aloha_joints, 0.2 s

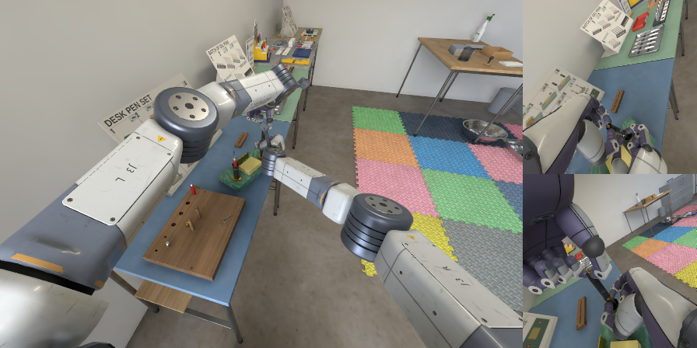R joints 69 -11 -86 35 0 -36 156, 798 153 871, 57 70 -43, 77 -63 0, 0, tips 18 35 106, 19 55 108, 7 45 62, -10 43 56, -22 42 51. L joints 96 0 -116 28 79 -73 77, 792 149 940, 1 2 -100, -72 -69 -2, 2, tips 17 -33 107, 19 -57 108, 6 -44 74, -10 -41 65, -21 -39 59. Torso joints 632. Head 12 44. Camera 131 16 1348, 71 15 -69, 20 -98 0
[1.678, -0.005, -2.025, 0.491, 1.372, -1.270, 1.348, 0.03, 0.017, -0.033, 0.107, 0.019, -0.057, 0.108, 0.006, -0.044, 0.074, -0.010, -0.041, 0.065, -0.021, -0.039, 0.059, 1.205, -0.200, -1.500, 0.610, -0.008, -0.634, 2.730, 0.00, 0.018, 0.035, 0.106, 0.019, 0.055, 0.108, 0.007, 0.045, 0.062, -0.010, 0.043, 0.056, -0.022, 0.042, 0.051, 0.632, 0.206, 0.763]

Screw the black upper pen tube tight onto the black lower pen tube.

[1.723, 0.093, -2.055, 0.670, 1.401, -1.150, 1.241, 0.00, 0.019, -0.049, 0.098, 0.022, -0.043, 0.099, 0.006, -0.044, 0.071, -0.010, -0.041, 0.063, -0.020, -0.039, 0.057, 1.206, -0.195, -1.499, 0.615, -0.003, -0.636, 2.726, 0.00, 0.020, 0.051, 0.099, 0.023, 0.040, 0.096, 0.007, 0.044, 0.063, -0.010, 0.043, 0.056, -0.021, 0.041, 0.051, 0.632, 0.205, 0.763]
